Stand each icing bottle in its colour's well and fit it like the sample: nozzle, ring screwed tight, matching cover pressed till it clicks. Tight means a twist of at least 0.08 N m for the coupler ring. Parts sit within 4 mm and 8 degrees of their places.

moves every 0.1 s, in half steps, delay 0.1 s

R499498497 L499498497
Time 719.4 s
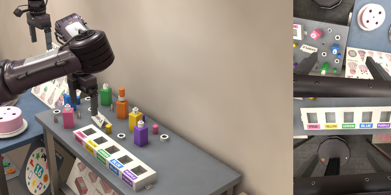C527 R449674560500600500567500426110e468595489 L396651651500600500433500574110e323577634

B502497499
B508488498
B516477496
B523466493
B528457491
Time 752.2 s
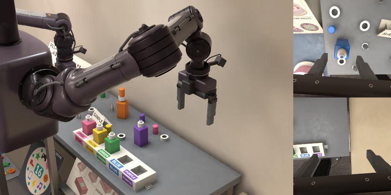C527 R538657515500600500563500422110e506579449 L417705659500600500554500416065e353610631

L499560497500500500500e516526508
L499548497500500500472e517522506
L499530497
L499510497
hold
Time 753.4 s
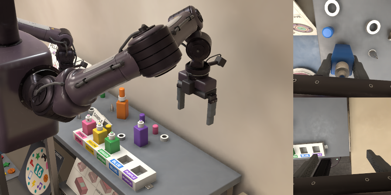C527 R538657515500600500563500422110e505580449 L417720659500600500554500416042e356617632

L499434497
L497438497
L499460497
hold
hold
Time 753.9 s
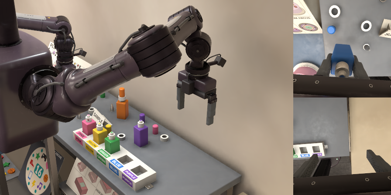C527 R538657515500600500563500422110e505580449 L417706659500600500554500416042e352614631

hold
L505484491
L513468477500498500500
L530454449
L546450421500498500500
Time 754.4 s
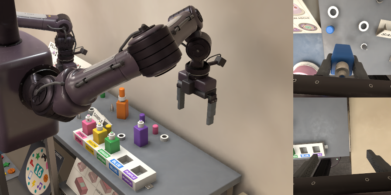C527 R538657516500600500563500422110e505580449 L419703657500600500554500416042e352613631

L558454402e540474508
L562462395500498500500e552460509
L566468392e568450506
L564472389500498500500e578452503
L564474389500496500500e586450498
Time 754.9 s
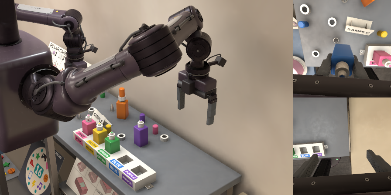C527 R538657515500600500563500422110e506579449 L434692632500600501556500417042e363605632

L564478389e595452490
L566482390498498499500e601466486
L566484390498498499500e603476481
L564486389498498499500e606482473
L566488390e609474459
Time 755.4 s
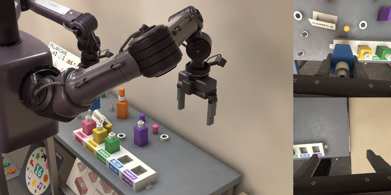C527 R538657515500600500563500422110e505580449 L453687602500600501558501419042e388594629

L564492389498496499500e607470446
L566494390e603484440
L564498389501498498500e603502436
L564504391501498498500e598510430
L562518395e592518425
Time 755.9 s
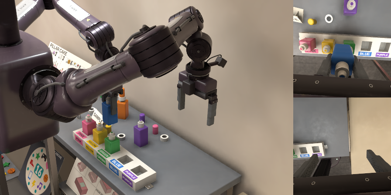C527 R538657515500600500563500422110e505580449 L471685571500600501560501420042e418589615

L556538406498498499500e583532426
L535570440e561548450
L512592479499498497500e538556478
L499578502
L495550507501498498500
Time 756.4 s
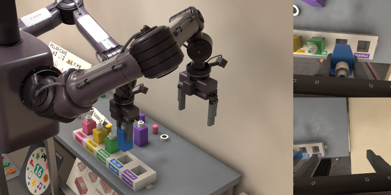C527 R539657515500600500563500422110e506579449 L484700550500600500561500421042e437599599

L494522504
L496506500
hold
hold
hold
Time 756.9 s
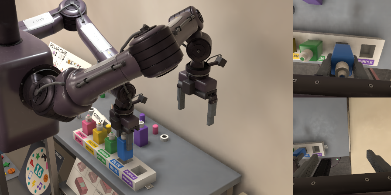C527 R538657515500600500563500422110e506579449 L484707551500600501562500422042e438603599

hold
L497496503
L496496505
hold
hold
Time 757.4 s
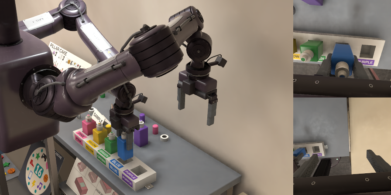C527 R538657515500600500563500422110e506579449 L484707551500600500562500422042e438603599

L496508500
L494518498
L494520498
L496522499
L498528499
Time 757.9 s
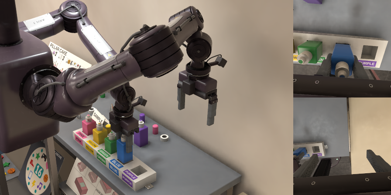C527 R538657515500600500563500422110e506579449 L483711551500600501562500422042e439605599

L497530501
L497526501
L497516501
L496506499
hold
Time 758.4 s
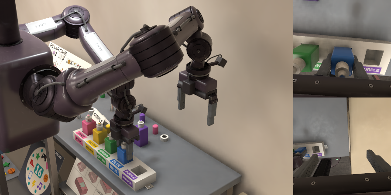C527 R538657515500600500563500422110e506579449 L483718551500600501562500422042e440610598

hold
L496500500500500500515
hold
hold
hold
hold
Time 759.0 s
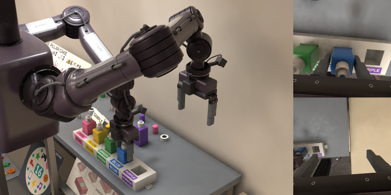C527 R538657515500600500563500422110e506579449 L483718551500600500562500422057e440610598

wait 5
L498498499
hold
hold
hold
L496482499
L496462499
L498430499
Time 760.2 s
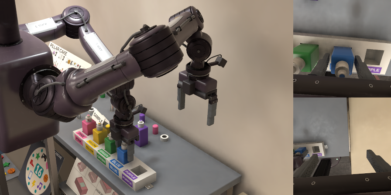C527 R538657515500600500563500422110e506579449 L483717551500600501562500422057e440609598

L501408509500500500508e480442508
L510422542
L523450581
L535476607
L539496615
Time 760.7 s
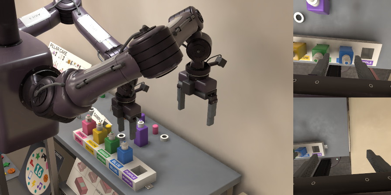C527 R538657515500600500563500422110e505580449 L486698560500600501562500422057e434597603

L536506611
L530508598500498500500
L520506572
L512504543
L503502520
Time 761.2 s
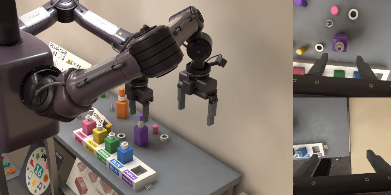C527 R539657515500600500563500422110e505580448 L496699587500600500563500422065e430599608

hold
hold
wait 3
R495498502
hold
hold
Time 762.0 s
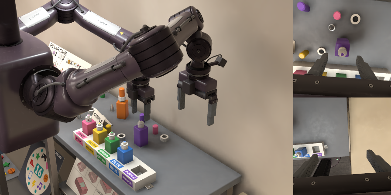C527 R538657515500600500563500422110e505580449 L497700590500600500563500422065e430599608

hold
L498522499
L498546499
L498560499e518534492
L497566501500498500500e519538490
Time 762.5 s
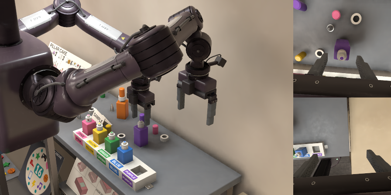C527 R538657515500600500563500422110e505580449 L497707590500600500563500422065e431602608

L496562500
L496550499501500498472
L497528501
L496510500
L496502500
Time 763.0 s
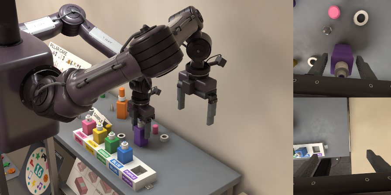C527 R538657515500600500563500422110e505580449 L497720590500600500563500423059e435610606

hold
hold
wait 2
L497472501
L497446501
L496434499
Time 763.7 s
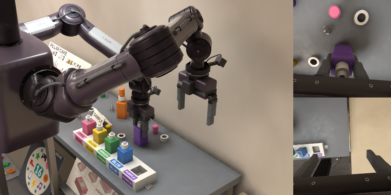C527 R538657515500600500563500422110e505580449 L497718590500600501563500423042e434609607

L494438498
L496460499
hold
L498498499
hold
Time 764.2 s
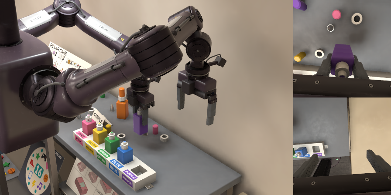C527 R538657515500600500563500422110e505580449 L497706590500600501563500423042e432603608

L497496501
L497482497498500499500
L497464486
L494448457
L494438425
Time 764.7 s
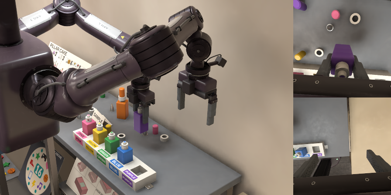C527 R538657515500600500563500422110e505580449 L497702589500600500563499423042e431601608

L494442400e522470459
L496456385499502502500e529480451
L494470378e533490444
L494484378
L493504380
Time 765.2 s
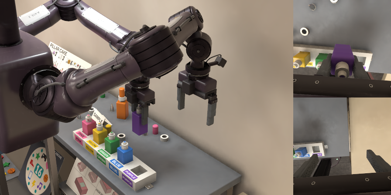C527 R538657515500600500563500422110e505580449 L497690561500600500563500422042e436594597

L493524387
L494556419500502500500
L495580456
L497572484
L498546499
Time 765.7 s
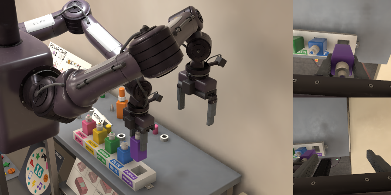C527 R538657515500600500563500422110e505579449 L496701536499600500562501421042e445602583

L496520505
L495504502501500498500
hold
hold
L498506499
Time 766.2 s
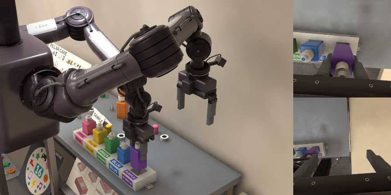C527 R538657515500600500563500422110e505579449 L496707536500600500562500422042e446606582

L498516499
L498522499
L498522499
L496526500
L496530500
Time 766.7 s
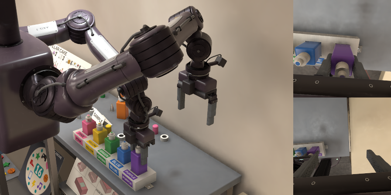C527 R538657515500600500563500422110e505579449 L496712535500600500562500422042e447609581

L497526501e504530501
L497516501e502528505
L496506500
hold
L496498499
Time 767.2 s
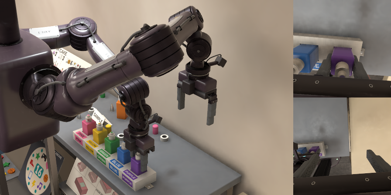C527 R538657515500600500563500422110e506579449 L496718536500600500562500422042e448615582

hold
L497498501500500500515
hold
hold
hold
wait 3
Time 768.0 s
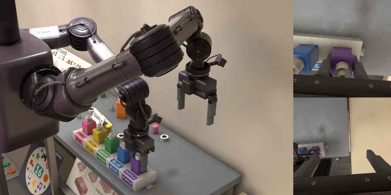C527 R538657515500600500563500422110e506579449 L496718535500600500562500422042e448615582

hold
hold
hold
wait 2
L496480499
L496456500
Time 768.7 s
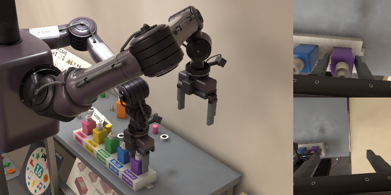C527 R538657515500600500563500422110e506579449 L496718536500600500562500422057e448615582

L497422503
L498400510500506500484
L500420551500524500500
L503458597500540500500
L505496624500546500500
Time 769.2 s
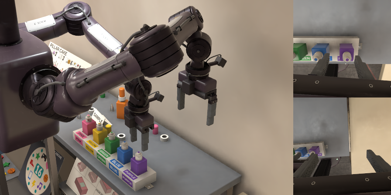C527 R538657515500600500563500422110e506579449 L496698543500600500552500414057e444603587

L505522630500548500500e470486546
L506534628500548500500
L505538624500548500500
L505542624500548500500
L505546624500546500500
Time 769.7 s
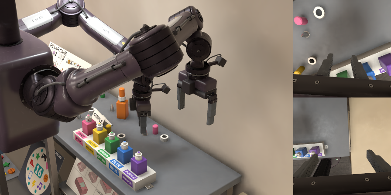C527 R538657515500600500563500422110e506579449 L499706578500600500509500400041e436600600

L506546617501546498500e491548529
L505542608501542498500e490564533
L500534581500532500500e494554521
L499520549500520500500e502538505
L499508521501510498500e502524501
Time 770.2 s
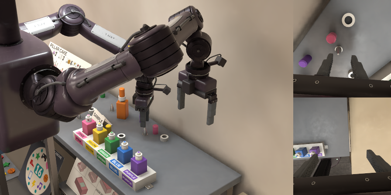C527 R538657516500600500563500422110e506579449 L501717606500600499472499404041e434611608

hold
hold
hold
L496522500
L496544499
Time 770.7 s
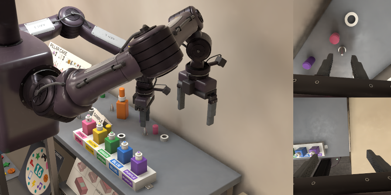C527 R538657515500600500563500422110e505579449 L501718607500600500470500405041e433613608

L496552499
L496548499502500501473e512548485
L496530499e509538488
L496512500
hold
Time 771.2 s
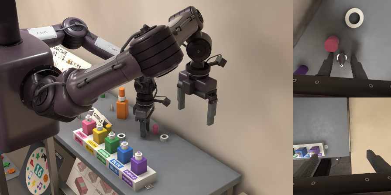C527 R538657515500600500563500422110e505579449 L501730607500600500470500405031e435623606

hold
hold
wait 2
L496470499
L496444499
L496436500
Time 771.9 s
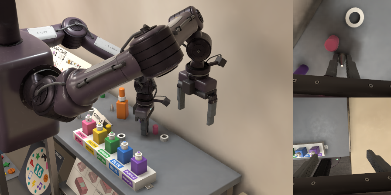C527 R538657515500600500563500422110e505579449 L501728607500600500470500405018e435621607

L496442499
L496464500
L496488500
L498498499
hold
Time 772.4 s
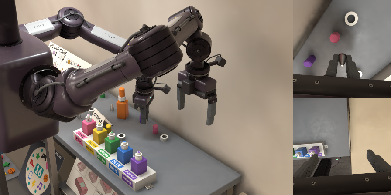C527 R538657515500600500563500422110e506579449 L501716607500600500470500405018e433614609

L497496497
L492484488
L488472474
L478460443
L468452414
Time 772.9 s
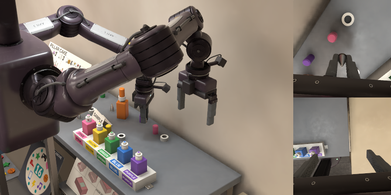C527 R538657515500600500563500422110e505579449 L500713604500600500470500405018e432612610

L464450395
L461454385
L460462383
L460466383
L462474384497500501500e521472465
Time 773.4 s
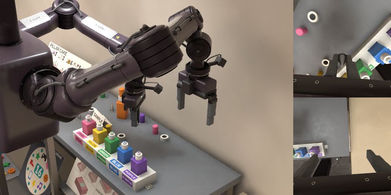C527 R538657515500600500563500422110e506579449 L491701576500600501470501405018e431605610

L464484395e527474457
L471498423e523492468
L482508455
L492508482
L495502496
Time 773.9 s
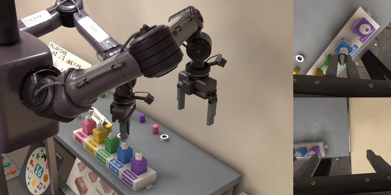C527 R538657515500600500563500422110e506579449 L484698552500600500470500405018e436601601

hold
hold
L496506499
L497516501
L497520501501500498500
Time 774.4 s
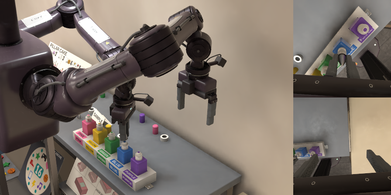C527 R538657515500600500563500422110e506579449 L483699551500600500470500405018e436602601

L497518501
L496514500
L496510500
hold
L498500499
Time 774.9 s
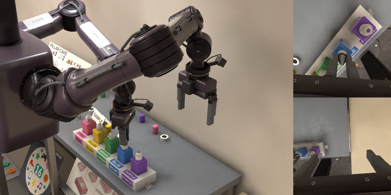C527 R538657515500600500563500422110e506579449 L483704551500600500470500405018e437604601

hold
hold
L497500501500500500517
hold
hold
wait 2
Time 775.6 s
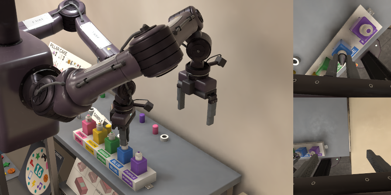C527 R538657515500600500563500422110e506579449 L483704551500600500470500405018e437604601

hold
hold
hold
L496478499
L497456503500500500506
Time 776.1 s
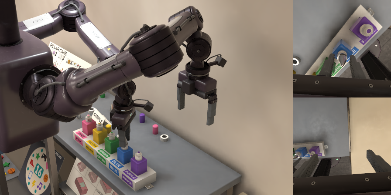C527 R538657515500600500563500422110e506579449 L483704551500600500470500405035e437605601

L491434524
L488422551e458442527
L481436587e441438538
L474462616e430460551
L472482628e429482555
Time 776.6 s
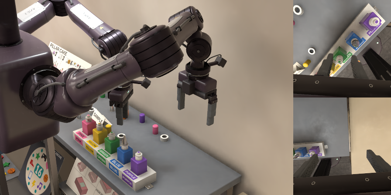C527 R538657515500600500563500422110e506579449 L481687566500600500470500405041e428592607

L473492631
L475498631
L474502629
L474504629
L473508631
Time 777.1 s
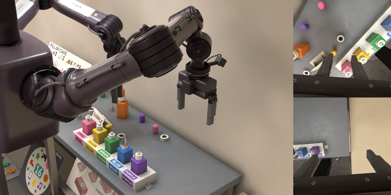C527 R538657515500600500563500422110e505580449 L474686602500600500470500405041e408590621

L473514631
L474518629
L472524626
L473530624e493532514
L474542623e503550516
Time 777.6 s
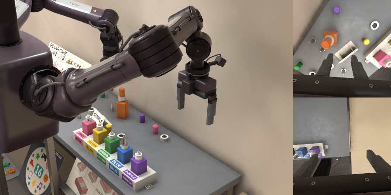C527 R538657516500600500563500422110e505580449 L468692638500600500470500405041e398594627

L477558609e515558512
L485584569e520570510
L494600528e526574505
L499584504
L500552496
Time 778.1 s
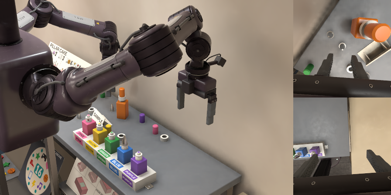C527 R538657516500600500563500422110e506579449 L464713658499600499470499405041e400610630

L500524496
hold
hold
hold
hold
hold
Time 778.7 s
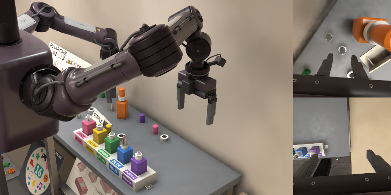C527 R538657516500600500563500422110e506579449 L464718658500600500470500405041e402615630

R499498497
L498498495
R499500497
hold
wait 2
L498520499
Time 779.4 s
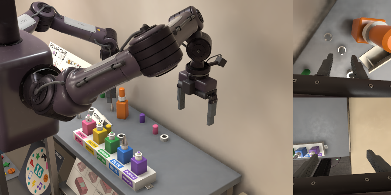C527 R538657515500600500563500422110e506579449 L464718658500600500470500405041e402614630

L498544499
L498554499
L498548499500500500473
L499530497
L496512499
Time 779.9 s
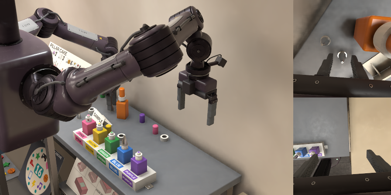C527 R538657515500600500563500422110e506579449 L464728658500600500470500405041e405621629

hold
hold
L499498497
hold
hold
hold
